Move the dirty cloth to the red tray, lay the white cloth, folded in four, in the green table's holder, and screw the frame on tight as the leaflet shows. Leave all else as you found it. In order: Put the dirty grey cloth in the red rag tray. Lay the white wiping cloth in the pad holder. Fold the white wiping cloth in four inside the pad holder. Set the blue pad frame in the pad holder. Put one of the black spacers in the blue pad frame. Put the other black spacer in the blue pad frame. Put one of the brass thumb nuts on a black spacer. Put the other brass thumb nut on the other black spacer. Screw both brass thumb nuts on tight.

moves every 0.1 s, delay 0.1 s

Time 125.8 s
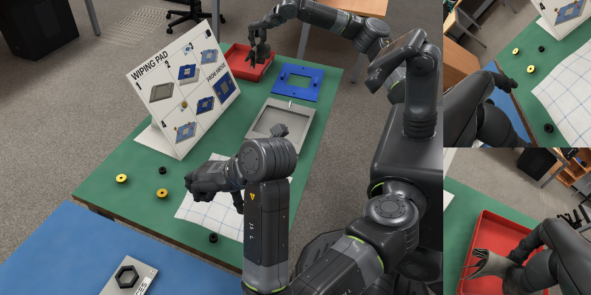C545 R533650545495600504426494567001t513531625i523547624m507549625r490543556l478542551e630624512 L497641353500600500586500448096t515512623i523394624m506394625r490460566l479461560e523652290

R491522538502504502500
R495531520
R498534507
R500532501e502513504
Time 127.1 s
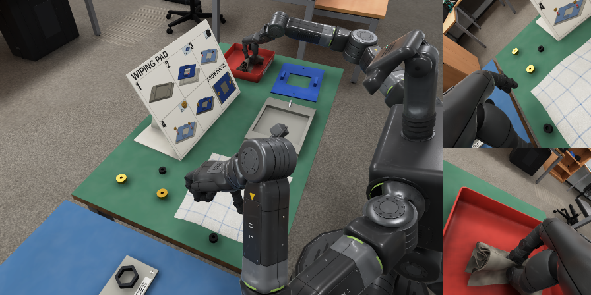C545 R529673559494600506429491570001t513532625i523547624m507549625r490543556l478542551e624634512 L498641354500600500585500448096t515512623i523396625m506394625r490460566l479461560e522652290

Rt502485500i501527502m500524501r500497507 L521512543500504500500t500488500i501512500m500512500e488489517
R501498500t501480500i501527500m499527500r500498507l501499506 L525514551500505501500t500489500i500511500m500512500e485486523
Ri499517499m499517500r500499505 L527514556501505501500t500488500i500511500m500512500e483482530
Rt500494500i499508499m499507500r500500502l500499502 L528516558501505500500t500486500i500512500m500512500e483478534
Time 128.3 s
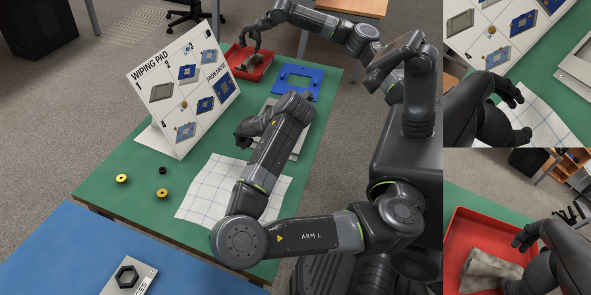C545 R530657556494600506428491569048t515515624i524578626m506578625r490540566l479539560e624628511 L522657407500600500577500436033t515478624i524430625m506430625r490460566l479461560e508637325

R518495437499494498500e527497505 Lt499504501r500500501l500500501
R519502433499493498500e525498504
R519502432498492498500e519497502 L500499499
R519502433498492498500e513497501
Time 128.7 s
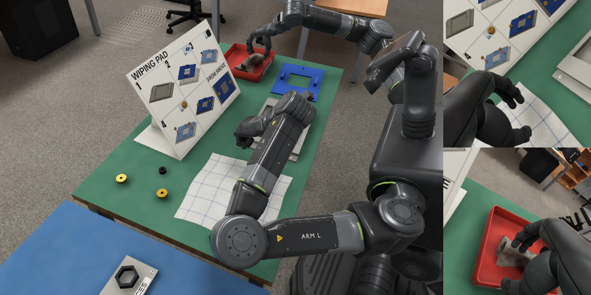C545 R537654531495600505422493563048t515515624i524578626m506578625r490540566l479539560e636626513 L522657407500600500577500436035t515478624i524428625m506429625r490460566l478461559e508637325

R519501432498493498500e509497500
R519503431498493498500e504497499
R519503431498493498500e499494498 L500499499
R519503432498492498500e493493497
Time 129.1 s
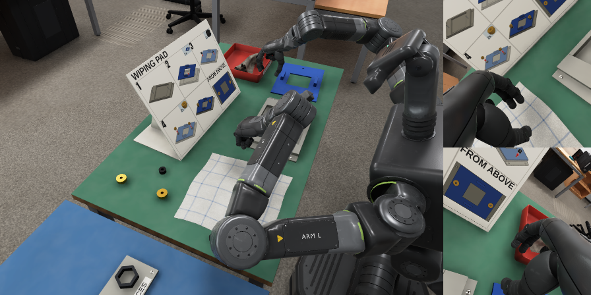C545 R545655503496600503416495554048t515515624i524578626m506578625r490540566l479539560e641624513 L522657407500600500577500436035t515478625i524428625m506429625r490460566l478461560e508637325

R518502433498492498500e488491496
R517502437498493498500e486488495
R516501446499494498500
R512502458499496498500
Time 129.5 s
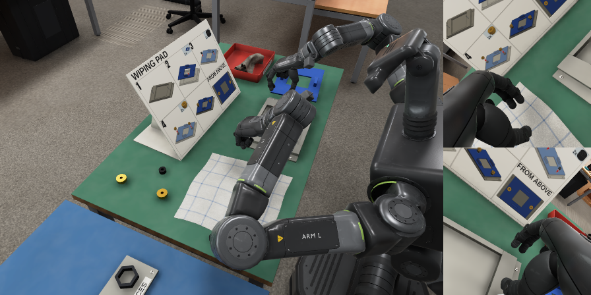C545 R552656475498600501411498545048t515515624i524578626m506578625r490540566l479539560e638620512 L522657407500600500577500436035t515478625i524428625m506429625r490460566l478461560e508637325

R508500472499497499500
R504500486
R502499495
hold
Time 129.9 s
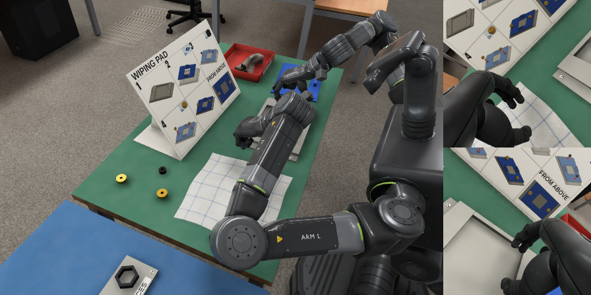C545 R556657463500600501409499541048t515515624i524578626m506578625r490540566l479539560e633617510 L522657407500600500577500436035t515478625i524428625m506429625r490460566l478461560e508637325

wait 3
R501499499 L501498499
hold
R500499499 L501498499
R500499499
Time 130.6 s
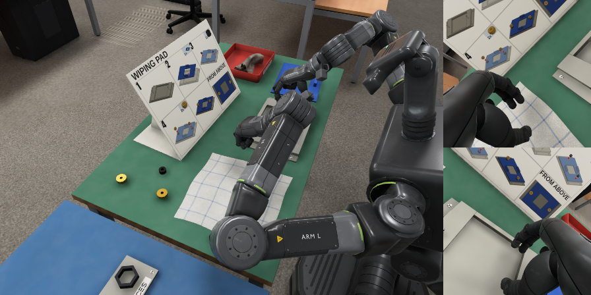C545 R556657462500600500409500541048t515515624i524578626m506578625r490540566l479539560e633617510 L522657407500600500577500436035t515478625i524428625m506429625r490460566l478461560e508637325

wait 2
R501496499 L502496499
R502490499e497503501 L502490499e502498503
R503482499500500501500e497502500 L502482499e505494503
R503476498e498495498 L503476499501500501500e508487500
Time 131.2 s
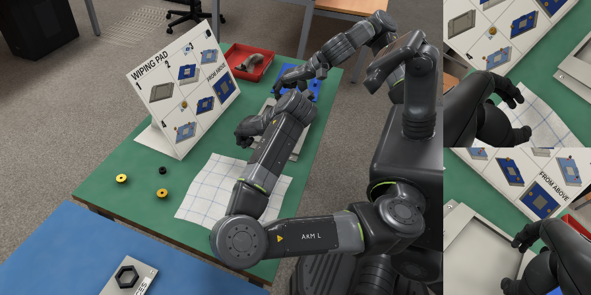C545 R556655462500600500409500541048t515515624i524578626m506578625r490540566l479539560e632617510 L522655407500600500577500436035t515478625i524428625m506429625r490460566l478461560e508637326

R502473498501500501500e498491496 L503473498e508484500
R501473499e498491496 L501474499e507484502
R500478500e499491496 L499478500e507486501
R500481500e501489496 L500481500e508485499
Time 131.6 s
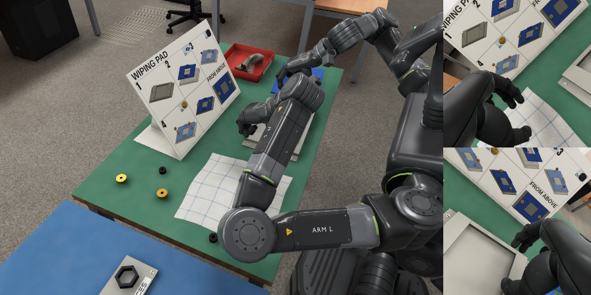C545 R557644461499600501409498541048t515515624i524578626m506578625r490540566l479539560e631614509 L523643406499600501577502436035t515478625i524428625m506429625r490460566l478461560e511630326

R500479500e502487495 L501480499e508483498
R501480499e502487495 L501480499e508484499
R501481499e502488496 L501481500e508485499
R500480500e502487495 L500479500e508483499
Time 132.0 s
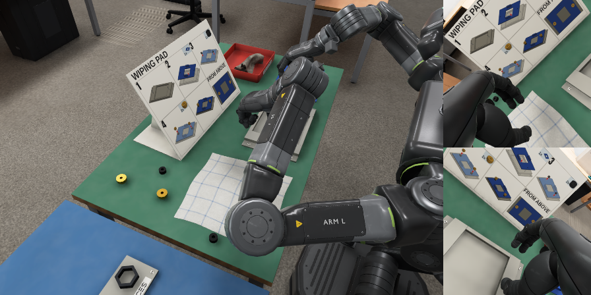C545 R556635462499600501409498541048t515515624i524578626m506578625r490540566l479539560e632608507 L523635406499600501577501436035t515478625i524428625m506429625r490460566l478461560e514623325

R500480500e502487495 L500480500e508483499
R500480500e501488495 L500481500e508484500
R500481500500500499500e500489495 L500481500e507485501
R500482500e499491495 L500481500500500500500e507487502
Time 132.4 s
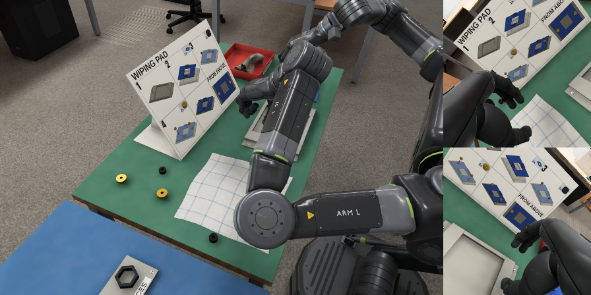C545 R556627462499600501409499541048t515515624i524578626m506578625r490540566l479539560e633603505 L522627406499600501577501436035t515478625i524428625m506429625r490460566l478461560e518616325

R500484500e500494495 L500484500e507489501
R500488500e500497495 L500489500e507491500
R500495500499500500500e498505497 L500495500499500499500e504500502
R500500500e497507498 L500499500
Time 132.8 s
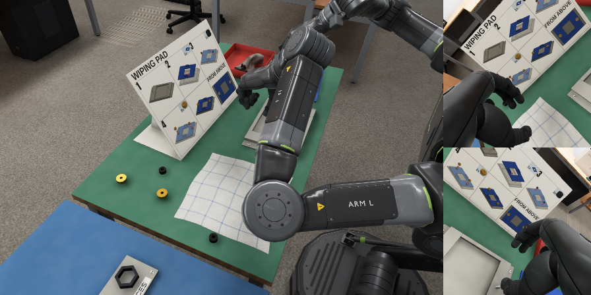C545 R556620462500600501409499541048t515515624i524578626m506578625r490540566l479539560e633600503 L522620407499600500577501436035t515478625i524428625m506429625r490460566l478461560e521611325

R500500500500500500500 L500500500
hold
hold
hold
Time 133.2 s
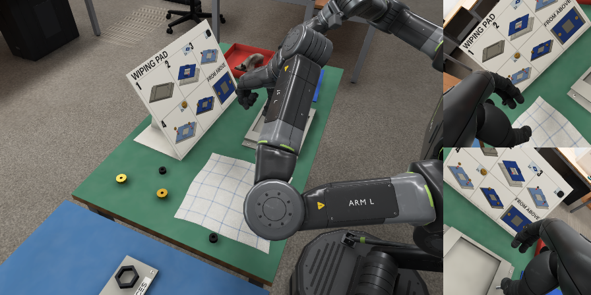C545 R555621462500600500409500541048t515515624i524578626m506578625r490540566l479539560e632601502 L522621407500600499577499436035t515478625i524428625m506429625r490460566l478461560e521612326

B496504502
B488511505
R501498497 B478521509
B470530513
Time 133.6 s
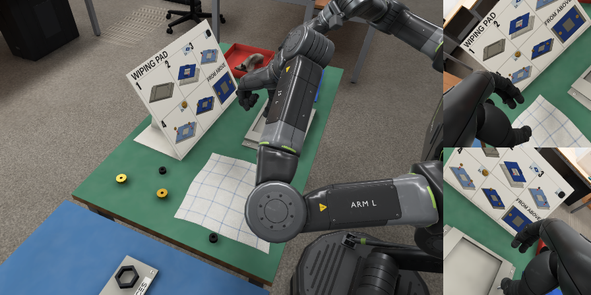C545 R556621460500600499408500540048t515515624i524578626m506578625r490540566l479539560e632601500 L522621405500600499577499436035t515478625i524428625m506429625r490460566l478461560e522612322

B462537517
B457540519
B455542520
B456542520
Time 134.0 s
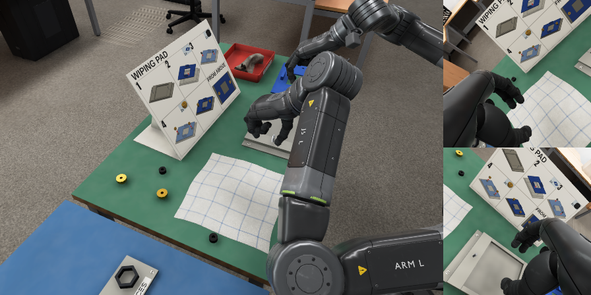C545 R557621433500600500407500536048t515515624i524578626m506578625r490540566l479539560e632601478 L527621376500600500580500440035t515478625i524428625m506429625r490460566l478461560e530612295

B459539518
B463534516
B470528513
B479521510
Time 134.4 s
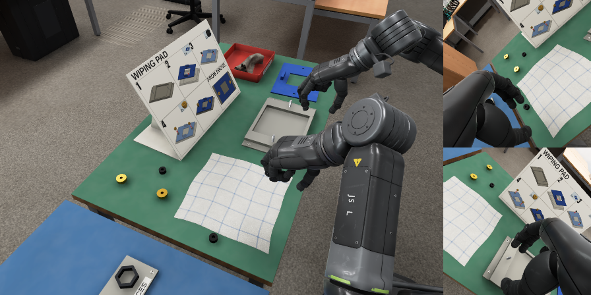C545 R561621405500600500405500531048t515515624i524578626m506578625r490540566l479539560e633601454 L533621346500600500583500445035t515478625i524428625m506429625r490460566l478461560e541612266

B489512505
hold
hold
hold
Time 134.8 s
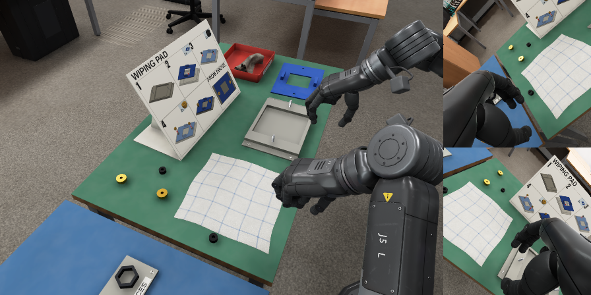C545 R563620395500600500404500529048t515515624i524578626m506578625r490540566l479539560e634601446 L536620336500600500584500446035t515478625i524428625m506429625r490460566l478461560e545612257

hold
hold
hold
hold
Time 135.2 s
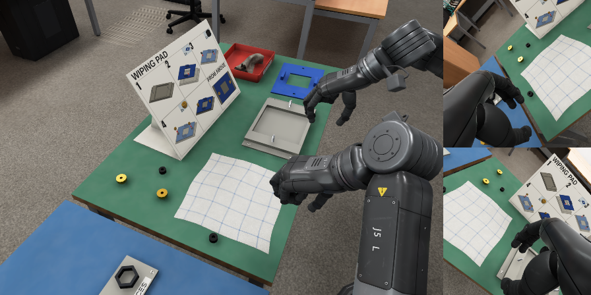C545 R562621396500600500404500529048t515515624i524578626m506578625r490540566l479539560e633601446 L536621337500600500584500446035t515478625i524428625m506429625r490460566l478461560e545612257

hold
R498509500500500499500t500503500i500497500m500497500 L499509503499500499500e500499497
R495520500499501498500t500505500i500495500m500495500 L497520505499499498500e501499495
R490531500498502496500t500505500i500495500m500495500 L494531506499498497500e502508498
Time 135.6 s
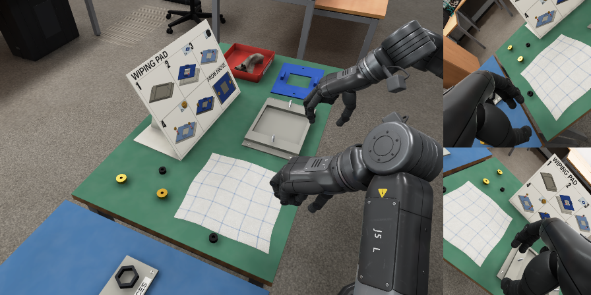C545 R562622396500600500404500529047t515516624i524578626m506578625r490540566l479539560e633602446 L536622338501600499584499446035t515478625i524428625m506429625r490460566l478461560e545611256

R487540500498502495500t500504500i500496500m500496500 L492540509498498496500e502517502
R485547500498502495500t500506499i500496499m500497499r500500499 L491547511498497495500e502522506
R485549501498502495500t500501500i500499500m500499500 L491548512498497495500e503522507
R485549501498502495500t500505499i500497499m500497499 L491549511498497495500
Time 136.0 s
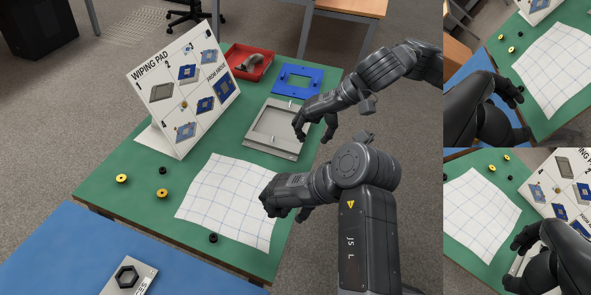C545 R557639396507600497405508531035t515522624i524572625m506572625r490540566l479539560e631610444 L532639341507600496586492449035t515478625i524428625m506429625r490460566l478461560e546617257

R486547501498502495500t500499500i500501500m501500500 L492548511498498495500
R487545501498502495500m500501500 L492546510498498495500
R487542500498502496500 L492542510498498496500
R490532500499502497500t500499501r500500501 L494531507498498497500
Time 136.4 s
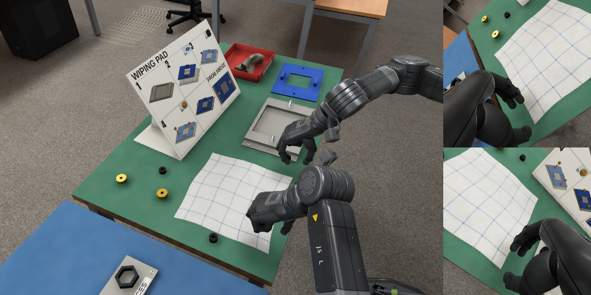C545 R550660397516598493407517534033t515523624i524571625m506571625r490540566l479539560e628619441 L528660346516599493586483453035t515478625i524428625m506429625r490460566l478461560e548626261

R494521500 L497521505
R498509500500501500500 L499510502500499500500
hold
hold
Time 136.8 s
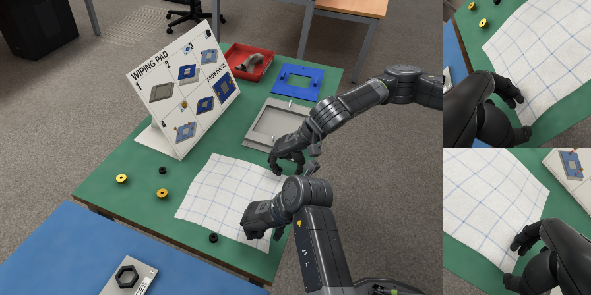C545 R547671397519598492409521535035t515522625i524572625m506572625r490540566l479539560e626624438 L526671348519598491587479455035t515478625i524428625m506429625r490460566l478461560e549631264

hold
R500503499 L500503499
R500507499 L500507499
R501510499 L501510499
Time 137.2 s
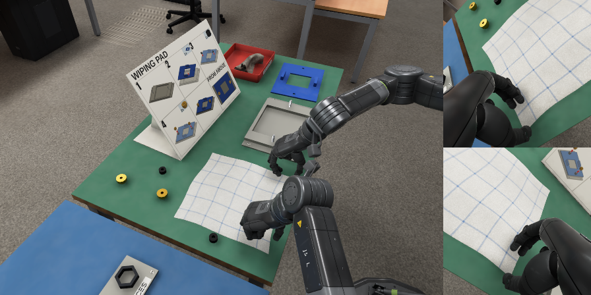C545 R547671397519598491409521536035t515522625i524572625m506572625r490540566l479539560e626624438 L526671348519598492587480455035t515478625i524428625m506429625r490460566l478461560e549631263

R501510499e500502500 L501510499
R501509499 L500509499
R500506500 L500507499
R501505500 L501505500
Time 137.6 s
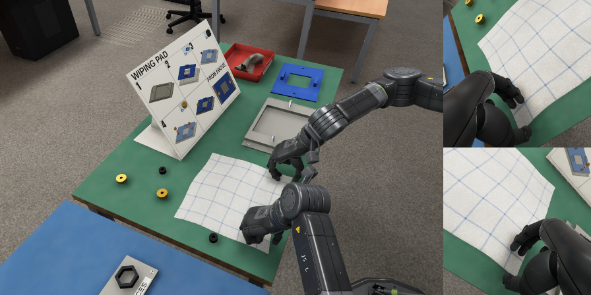C545 R547676397519598492409521536035t515522625i524572625m506572625r490540566l479539560e626626438 L526676348519598491587479455035t515478625i524428625m506429625r490460566l478461560e550633263

R501505499 L501504500
L501502500
R502501499 L502501499
R508501497i500501501m501500501 L507501497
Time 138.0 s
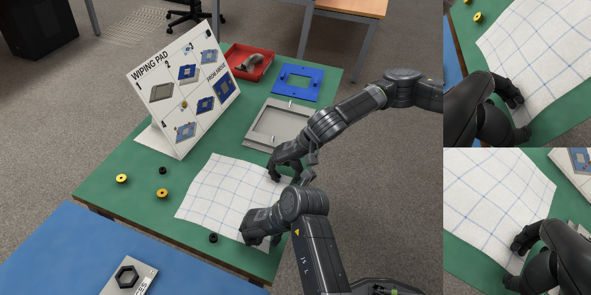C545 R547678397519598492409520536034t515522625i524571625m506572625r490540566l479539560e626626437 L526678348518598492587480455034t515478625i524429625m506429625r490460566l478461560e550634263

R514501494 L513501494
R519502491 L518501492
R521503490i500495500 L520502491
R521503491 L519502491i500504500
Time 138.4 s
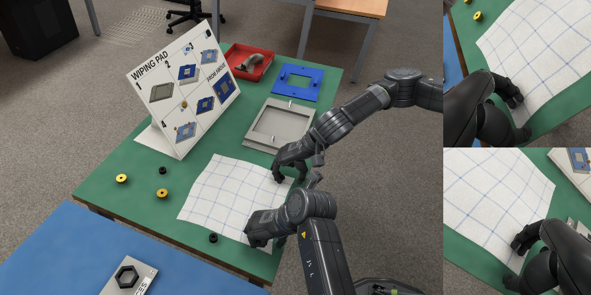C545 R551677395517598492409519536037t515522625i524577626m507572626r490540566l479539560e628627439 L530677347518598492587481455036t515478625i524425626m506429625r490460566l478461560e551635261

R520503491i500493499 L518502491
R520503491i500492499 L519502491
R520503491 L519502491i500506499
R520502492i499493499 L518502492i500507499
